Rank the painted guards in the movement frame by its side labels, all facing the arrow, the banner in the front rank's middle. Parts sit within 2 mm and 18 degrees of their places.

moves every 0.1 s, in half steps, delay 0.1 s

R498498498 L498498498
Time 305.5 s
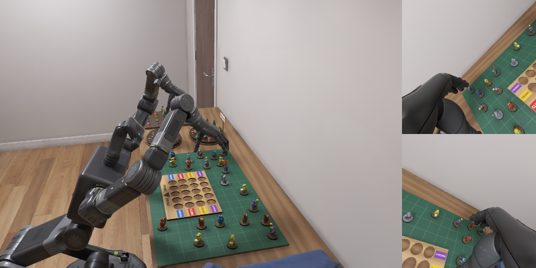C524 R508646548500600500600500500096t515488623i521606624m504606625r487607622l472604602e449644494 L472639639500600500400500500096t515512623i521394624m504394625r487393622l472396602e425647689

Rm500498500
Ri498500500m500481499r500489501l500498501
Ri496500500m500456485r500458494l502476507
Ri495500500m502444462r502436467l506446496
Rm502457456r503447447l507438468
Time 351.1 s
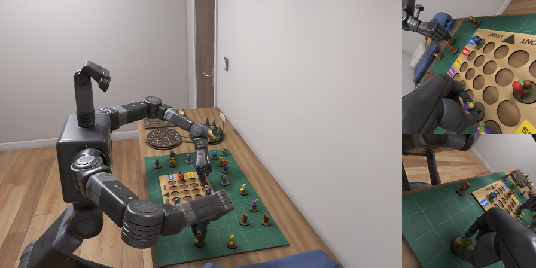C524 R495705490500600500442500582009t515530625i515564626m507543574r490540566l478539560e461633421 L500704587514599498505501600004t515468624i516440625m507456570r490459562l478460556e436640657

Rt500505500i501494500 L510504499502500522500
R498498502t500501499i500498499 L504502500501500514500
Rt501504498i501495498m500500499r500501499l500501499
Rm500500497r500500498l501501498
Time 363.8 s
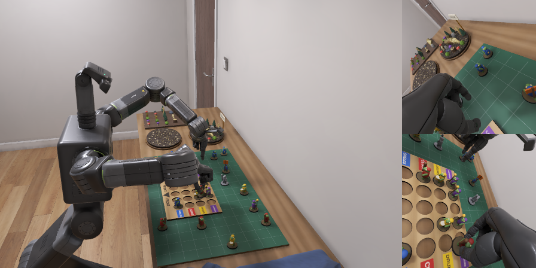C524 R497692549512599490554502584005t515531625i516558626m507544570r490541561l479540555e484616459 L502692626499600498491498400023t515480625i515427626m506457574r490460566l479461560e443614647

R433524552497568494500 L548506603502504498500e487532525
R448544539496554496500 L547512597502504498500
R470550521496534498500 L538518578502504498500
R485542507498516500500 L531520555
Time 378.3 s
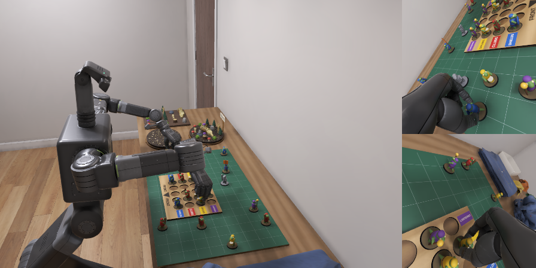C524 R499704549490599498565505424006t515531625i516558626m506544570r490541561l478539556e489628496 L460706654500600500414500552006t515469625i515439626m506457574r490460566l478461559e366639673

R493502493509500489500 Lt500498499i500503499
Lt501495498i501505498m500500498r500500499l501500499
Lm500500497r500500498l501500498
Lr500500497
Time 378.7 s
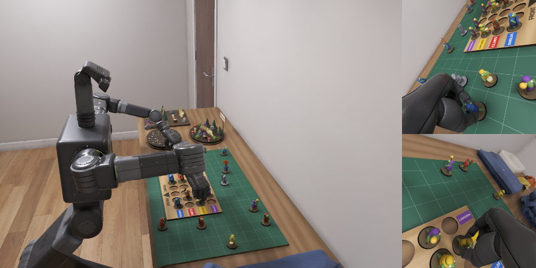C524 R498705549497600503566505425006t515531625i516558626m506544570r490541561l478539556e490628494 L459706654500600500414500552005t515468625i516441626m506457574r490460566l478461559e365639673

Lt500496499m500500497l500500498
Rt500502499i500498499 L500490498
Rt499500500i500499500 L500480498m500500498r500499498l500499499
Rt500499500i500501500 L501462492502506500500
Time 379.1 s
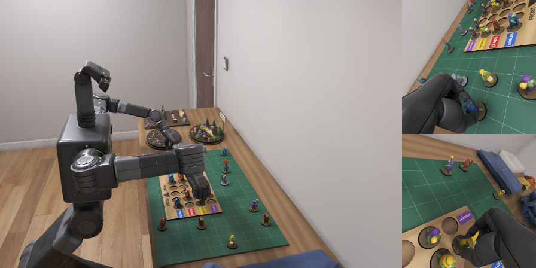C524 R498705549497600503566504425006t515530625i516559626m506544570r490541561l478539556e490628494 L459705654500600500414500552005t515468624i516441626m506456570r490460563l479461557e365639673

Rt500498500i500502500 L502442482502516500500
R500492498t501498500i500503500 L504426464502534500500
R500482498t500497500i499503500 L505422446502554498500
R505462494t500493500i499509500m500500502r500500502l500500501e496470498 L507438428502572496500
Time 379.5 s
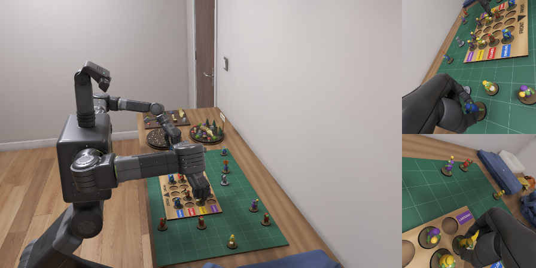C524 R498704549497600503566504425010t515528625i516561626m506544570r490541561l478539556e490627494 L460692648501600501427500569005t515468624i516441626m506456570r491459562l479460556e368637673

R511442491t500491500i499512500l500500502 L510468419502584496500
R526436484500502500500t500494500m500500502r500499503 L511490413502592496500
R540450478m500500502r500500502l500500502 L509500410500596496500
R555468471500504500500t500500499r500500502 L509498408500596496500
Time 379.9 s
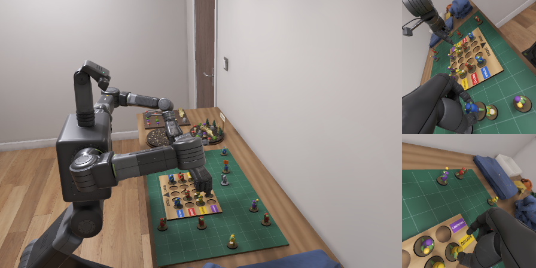C524 R502693546497600503565504424023t515520625i515573626m506544572r490540564l478539558e489620490 L462688632504600501479500598005t515468624i516441626m506456570r491459562l479460556e385631675

R564484466500504498500m500500502r500500502l501500501 L511498409501594494500e616472489
R568494463498504498500 L509498408499596494500e621470478
R568498463498504498500m500499501 L509498412496594496500
R568498463 L509498412496594496500
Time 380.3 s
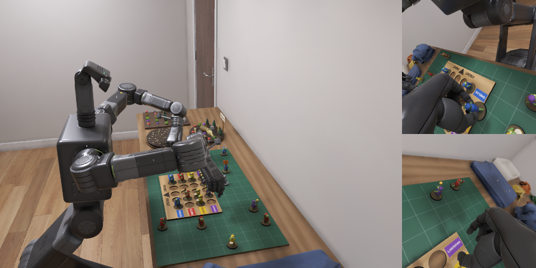C524 R514692541497600502563504423023t515521624i515573626m506544574r490540566l479539559e489620485 L464688617507600498535500594005t515468624i516441626m506456570r491459562l479460556e402626673

R570498463500504498500 L509498410496594496500
R568498463498504498500e499500488 L511498411496594496500e623488434
R568498463498504498500e499500492 L511498411494596497500t501496499i500504499l500500499e620490424
R568496463e501502494 L511498411494594497500e613494413
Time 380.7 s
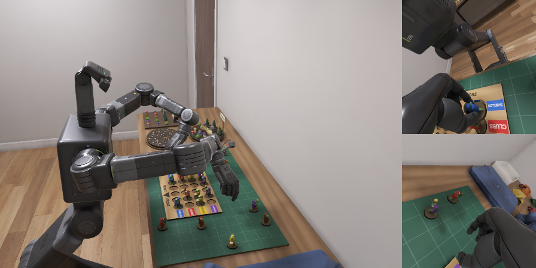C524 R528692534498600502561503421023t515521624i515573626m506543574r490540566l479539559e489621482 L467688599506599491584500554005t515468624i516441626m506456570r491459562l479460556e427624663

R570498463500504498500 L511498411494594499500e606500404
R570496463500504498500 L511498409494594499500e599502393
R568498465498504498500 L511500411494594499500e588502388
R568498465498504498500 L511498411494594499500e578502379
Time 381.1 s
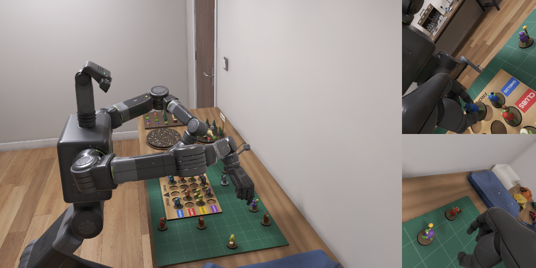C524 R544691526498600501559502419023t515521624i515573626m506543574r490540566l479539559e489622481 L469688580497599484599501484005t515468624i516441626m506456570r491459561l479460555e452623639

R566500464 L511498411496594502500e567502376
R566500466498504496500 L511508413496590502500e554508379
R559504470 L510524421496582502500e541516388
R549512477 L506542436496568502500
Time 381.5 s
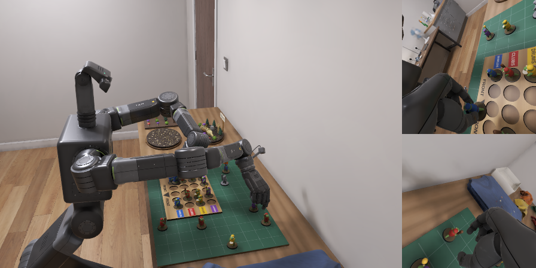C524 R557692519500600500557500418023t515521624i515573626m506543574r490540566l479539559e490625483 L471690563486598487572501431005t515468624i516441626m506456570r491459561l479460555e463625616

R534518483500502498500 L504556456498550502500
R519516492 L501556474498530500500
R506506499 L499540490
L498522500500504500500
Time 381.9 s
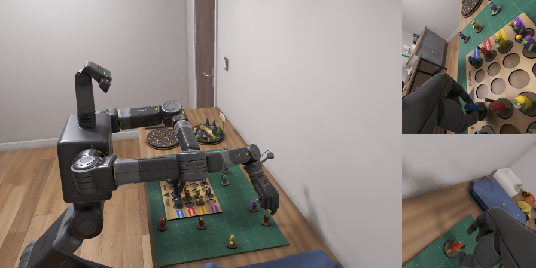C524 R562696517500600500556500417023t515521624i515573626m506543574r490540566l479539559e490629486 L472700556482598489553500415005t515468624i516441626m506456570r491459561l479460555e466631606

L498508502500500500500
hold
hold
L498498502
hold
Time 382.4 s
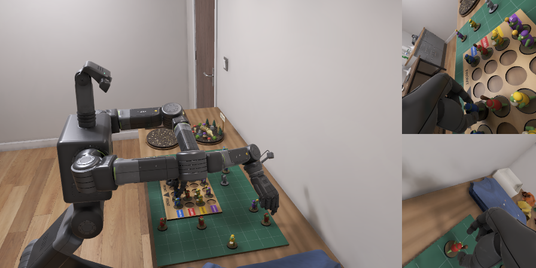C524 R562695517500600500556500417023t515521624i515573626m506543574r490540566l479539559e490628485 L472702556482598489553500415005t515468624i516441626m506456570r491459561l479460555e466632606

hold
L498498504
R496496504 L497498506
hold
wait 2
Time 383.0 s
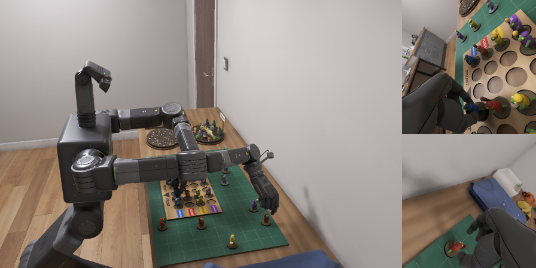C524 R562695517500600500556500417023t515521624i515573626m506543574r490540566l479539559e490628486 L472702557482598489553500415005t515468624i516441626m506456570r491459561l479460555e466632607

R496514502500498500500t500502500i500495499 L496504500502500502500
R496530502500494500500t500504500i500493499 L496512500
R496544502 L498512502
R498542500t500504500i500496500 L502506502502500496500e501496494
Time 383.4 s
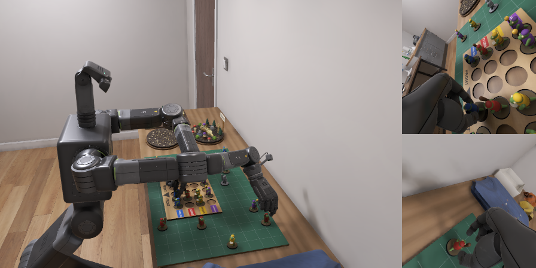C524 R562700517500600500558500419017t515524624i515568625m506543574r490540566l479539559e490631485 L472704557481598490553502415005t515468624i516441626m506456570r491459561l479460555e466634606

R498530502t500503500i500496500 L498502500509500487500
R498518502t500503500 L490504497514500477500e501492486
Rt500503500i500496500 L486506495515500475500e501508488
R496502500t500504500i500496500 L488504495512500479500e501512492
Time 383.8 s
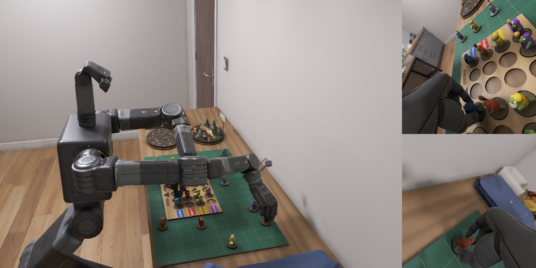C524 R562705518500600500558500419012t515526624i515564625m506543574r490540566l479539559e490634486 L472705557491599496553502415005t515468624i516441626m506456570r491459561l479460555e466632604

Ri500496500 L492502497507500487500
Rt500504500i501496500
Rt500504500i501496500
Ri501496500
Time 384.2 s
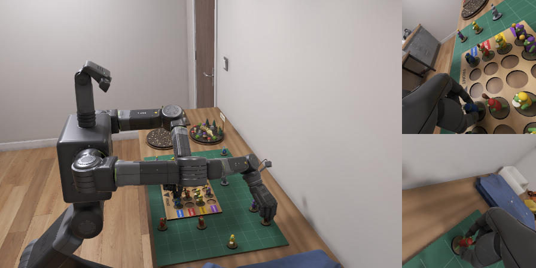C524 R562706517500600500559500419006t515530624i516560625m506543574r490540566l479539559e490634486 L471705556498600501553502415005t515468624i516441626m506456569r491459561l479460555e466634602

Rt500501500i500498500
R498490502t500502499i500497499m500500498r500500498l500500499 Lt500498499i500502499
R498480502t500505499i500495499m500500497r500500497l500500498 Lt499500500i500500501
R494460503500492500500 Lt500501500i500499500
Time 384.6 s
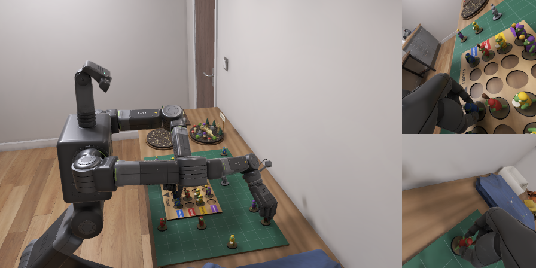C524 R562705517500600500558500419005t515531624i516559626m506543573r490540565l479539559e490634486 L471705556498600501553502415005t515469624i516441626m506456570r491459561l479460555e466634602

R487440507498482502500m500500497r500500498l500500498 Lt500502500i500498500
R476424516498462502500r500501498e494444455 L496492500t501502500i500498499
R466424523498444502500t501504499e490434441 L496482500t500503500i499497500e500504504
R453440529498424502500e485442428 L495462506t500508500i499490500m500500502r500500502l500500501e499484510
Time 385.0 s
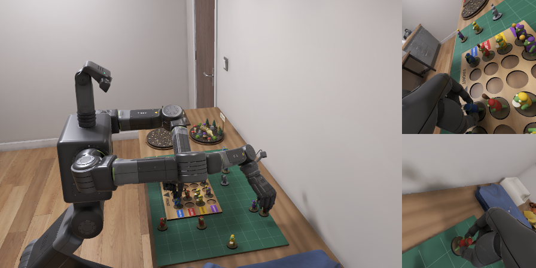C524 R558692520500600499575500434005t515531624i516559626m507543570r490541562l479539556e490623478 L471704556498600501553502415009t515471624i515438626m507457569r491459561l479460555e466633603

R444466535498410502500e483462424 L492442515500496500500t500510500i500488500l500501502e494444518
R442488538496404502500e483482424 L489434531500492500500t500507500m500500502r500501503l500501503e489424529
R440498540496400502500e481492430 L481442546500486500500m500500502r499500502e485440547
R438500540496400502500e480500436 L476464562500482500500m500500503r499500502l500500502e484470563
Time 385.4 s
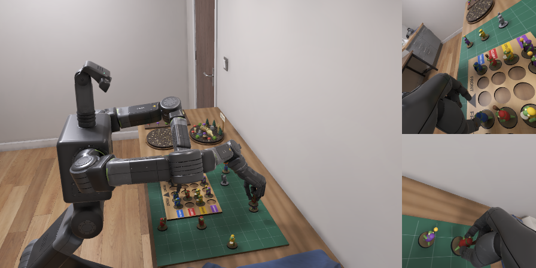C524 R547688527500600496600500491005t515531624i516559626m507543570r490541562l479539556e486618463 L469693561498600501557502418023t515480624i515427626m507457572r490460564l478461558e465623608

R438498540496400502500e482500442 L471482571500478500500r500500502e478484578
R440498540496400500500e485504450 L470494575500476500500e474492582
R440496538498400498500e486504460 L468496577500476500500e470496581
R440500538498400498500 L468500577500476500500e466498581
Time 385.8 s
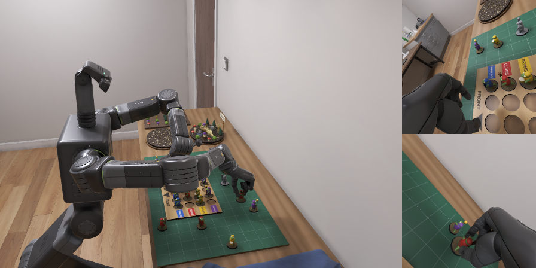C524 R537688533503600494587500549005t515531624i516559626m507543570r490541562l479539556e483618455 L464691573499600500568501426024t515480624i515426626m507457574r490460566l478461559e461620620

R442498536498402498500 L468500575500476500500e462498579
R442496536498404498500 L470498575500476500500e458500574
R444498535498406498500 L471498573500478500500e455500572
R442498536500404498500 L470496575500478500500e449500571
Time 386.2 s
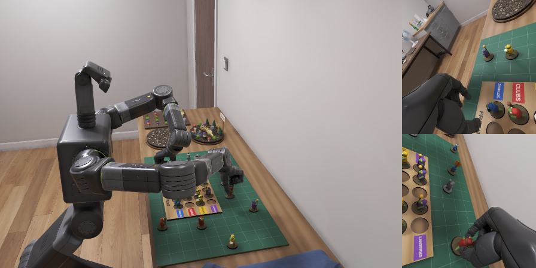C524 R526688540509600496539501592005t515531624i516559626m507543570r490541562l479539556e482620451 L459691588499600500579501438024t515480624i515426626m507457574r490460566l478461559e454620635

R442500536500402498500 L468498575502478500500e445498569
R440498536500400498500 L468498577502476500500e439500568
R440498536502398496500 L468500577500476500500e433502566
R440498536502398496500 L470498577500476500500
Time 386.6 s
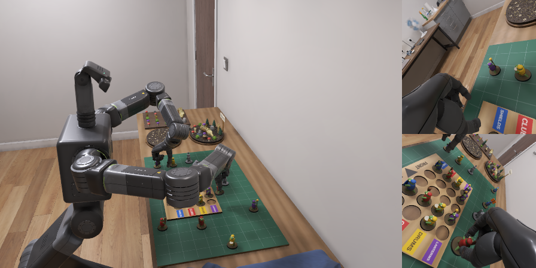C524 R514688548512599504466501594005t515531624i516559626m507543570r490541562l479539556e485630456 L452691605499600500588501453024t515480624i515426626m507457574r490460566l478461559e439620653

R442498536502400496500 L470498575500478498500
R442500536502400498500 L468498575502478498500
R442500534504400498500e517516586 L468498575502476500500
R442498534504400498500e515508596 L469500573502476500500
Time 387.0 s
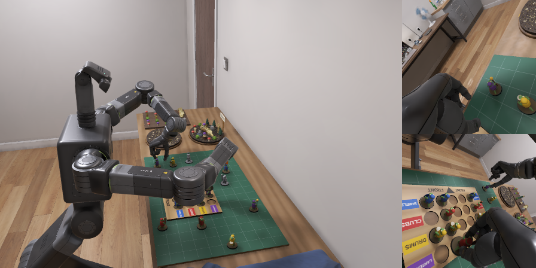C524 R502688556508599513415500552005t515531624i516559626m507543570r490541562l479539556e489636470 L446691620500600500595500467024t515480624i515426626m507457574r490460566l478461559e424622664

R442498534504400498500e510504601 L471508567500478500500
R442498534504400500500e504504605 L476516556500484500500
R444498535504400500500e497502608 L484520541502488500500
R446504533504402500500e491502608 L490518523502492500500
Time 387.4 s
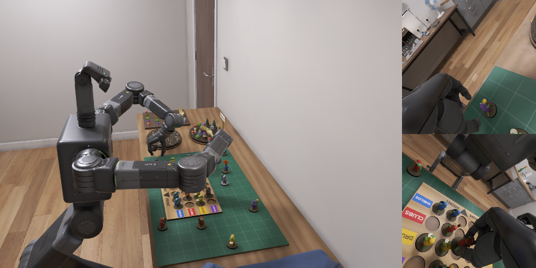C524 R492688562499598518400500496005t515531624i516559626m507543570r490541562l479539556e491637485 L442693631500600499598500478024t515480624i515426626m507457574r490460566l478461559e413624670

R451520531504410500500e486508599 L495510510
R457538526504424502500e484516583
R468554517502444502500 L498496498
R479556510502466500500
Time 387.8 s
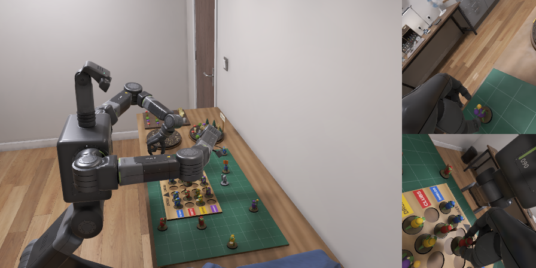C524 R482695569487598516421499439005t515531624i516559626m507543570r490541562l479539556e488640506 L441695633500600500598500481024t515480624i515426626m507457574r490460566l478461559e410626671

R490544503500484498500
R496526500
R500510498500500500500
hold
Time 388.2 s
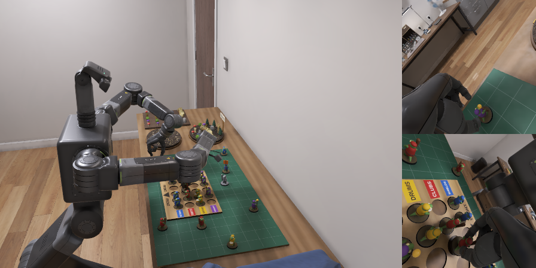C524 R481701569486598515425500433005t515531624i516559626m507543570r490541562l479539556e486643509 L441695633500600500598500481024t515480624i515426626m507457574r490460566l478461559e410626671

hold
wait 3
R498498496 L499498494
hold
R500498496
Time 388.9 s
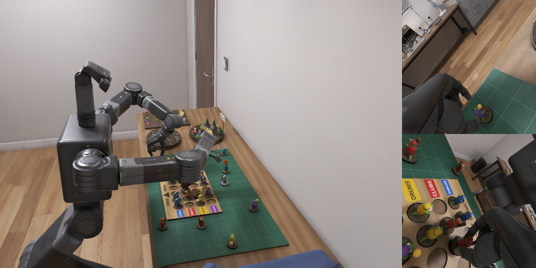C524 R481701569486598515425499433005t515531624i516559626m507543570r490541562l479539556e486643509 L441695633500600500598500481024t515480624i515426626m507457574r490460566l478461559e410626671

hold
hold
hold
R496506498498500500500 L498514498500502500500t500495500i499505500
R494512497494500499500 L498530498500506500500i499506500
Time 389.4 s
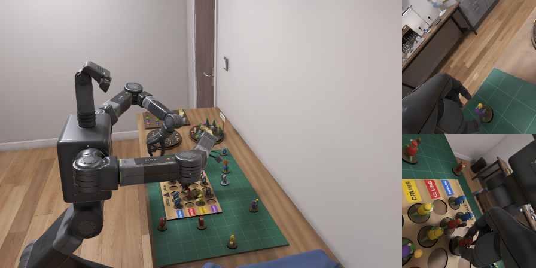C524 R481701569486598515425499434005t515531624i516559626m507543570r490541562l479539556e487643508 L441695633500600500598500481024t515480624i515426626m507457574r490460566l478461559e410626671

R496514496492500499500 L498542500t500495500i500506500
R500506496492500495500 L498540500t500496500i500507500
R500504498487500489500 L498532498t500496500i501507500e510504497
R494502503482500482500 L498520496t500496500i501507500e508500497
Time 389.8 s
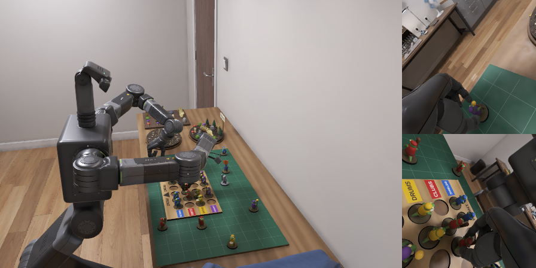C524 R481704569487599511425497434005t515531624i516559626m507543570r490541562l479539556e486645510 L441703633499600500598501478015t515474624i515433626m507457574r490460566l478461559e412628670

R489504507480500482500 Lt500496500i501507500e504498498
R491504507481500484500 L498500498t500496500i501507500
R494504503489500491500 Lt500495500i500507500
R498500500 Lt500499500i500503499
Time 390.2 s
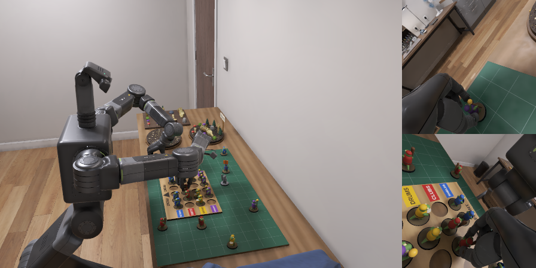C524 R480705570498600498425497434005t515531624i516558626m507543570r490541562l479539556e484643517 L441706633500600500598500478007t515470625i516441626m507457574r490460566l478461559e413628670

Lt500496499i500505498m500500498r500500498l501500499
Lm500500497r500500497l501500498
Lt500493498i501506498
Rt500502500i500498499 L498492500m500500497r500499498l500500498
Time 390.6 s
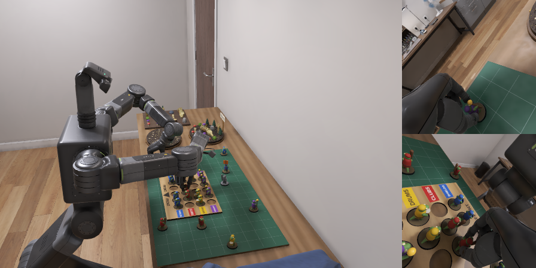C524 R480705570499600496425497434005t515531624i516559626m507543570r490541562l479539556e483643518 L441705633500600500598500478006t515470625i516443626m507456573r490460565l479461558e414628670

Rt499500500i500499500 L498480498
Rt500499500i500501500 L505462492
Rt500498500i500502500 L514442485500494500500
R498494498t501498500i500503500 L527420473498488500500
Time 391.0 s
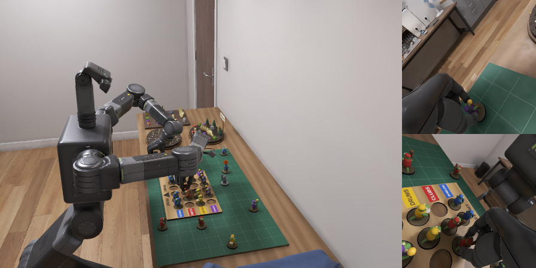C524 R480705570499600496425497434006t514530625i516559626m507543570r490541562l479539556e483643518 L441702633500600500598500478005t515470624i516443626m507456570r490459563l479461556e413627670

R498482498t500497500i499503500 L542404458496480500500m500500499r499500499
R503462490500502500500t500492500i499510500m500500502r500500502l500500501 L558414443494474499500
R510440477500508500500t500490500i499512500l500500502 L569444435494470501500e562472466
R523434454502514498500t500493500m500500502r500499503 L573476429492468501500
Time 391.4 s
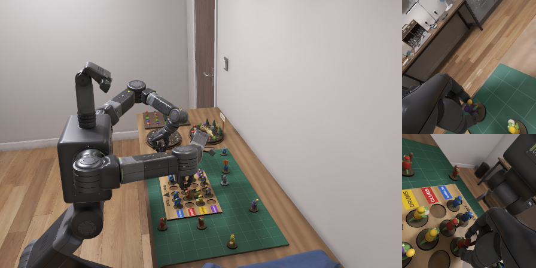C524 R480702570499600496425497434012t515526625i515563626m507543570r490541562l479539556e484642517 L449686625500600498600500490005t515469624i516442626m507456569r490459562l479461556e418621667

R535442429502522498500t500497500m500500502r500500502l500500502e526448420 L576492425492466499500
R548464406500528500500m500500502e528462400 L576500425492464499500e560500460
R557480391500534500500m500500502r500500501e523476388 L576498427492464497500e556500459
R560492383502536500500e516478385 L573498429492466497500e552502459
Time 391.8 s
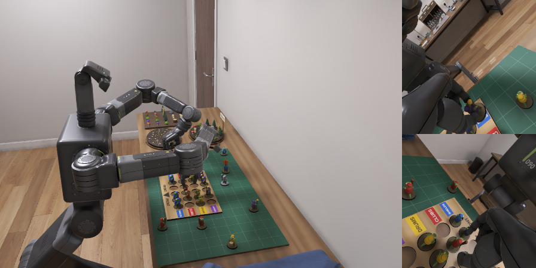C524 R487691557500600497417498445024t515520625i515573626m507543573r491541565l478539559e488633503 L464683611500600493599500513005t515469624i516443626m507456569r490459562l479461556e431619659

R560496381502538500500e505474386 L571498429492466497500e552506461
R560496381502536500500e499482393 L571500429492466495500e548508459
R562498380500536500500e492496397 L573500429492466495500e547510456
R562498380500536500500e487500404 L576498427492466495500e545510454
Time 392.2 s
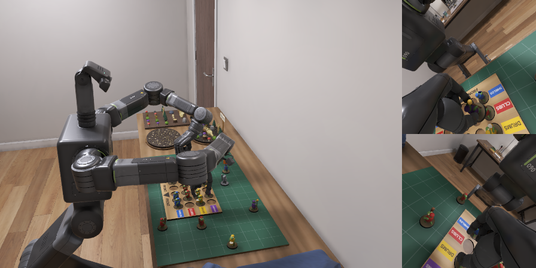C524 R499690535499600499406499467024t515520625i515574626m507543574r491540566l478539559e490629480 L479683598504599488594501535005t515469624i516442626m507456569r490459562l479461556e441620651

R562498382500538500500e484502414 L574498427492466495500e541512452
R562498382500538498500e482502422 L569518431495468493500e537520455
R560498381500536498500e481504434 L562552440495470493500e536534459
R557508389500534498500e483510448 L551578453494476495500e532548463
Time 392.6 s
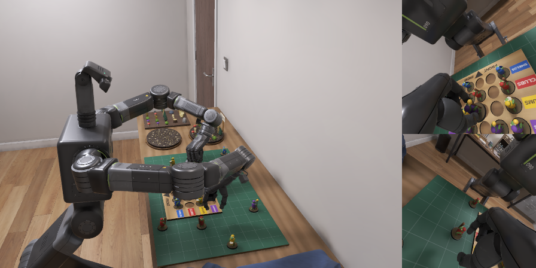C524 R514690509499600500400499495024t515520625i515574626m507543574r491540566l478539559e486629459 L496685582510598485582500558005t515469624i516443626m507456569r490459562l479461556e452624640

R552522399500532498500e488518463 L535580467496482496500
R542530418500526498500e492520477 L520564480498490496500
R530526441498520498500 L507542493
R516518465498512500500i500500499 L500522500
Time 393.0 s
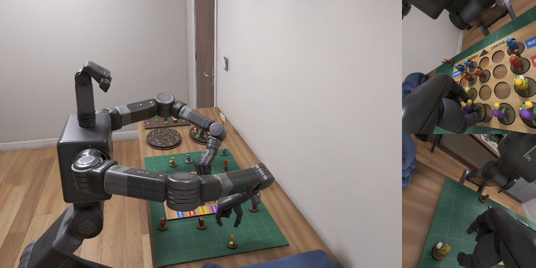C524 R523694491500600500401500514024t515520625i515574626m507543574r491540566l478539559e484632453 L503698576513598485575500566005t515469624i516443626m507456569r490459562l479461556e455631636

R505506486
hold
L498498502
R498498502
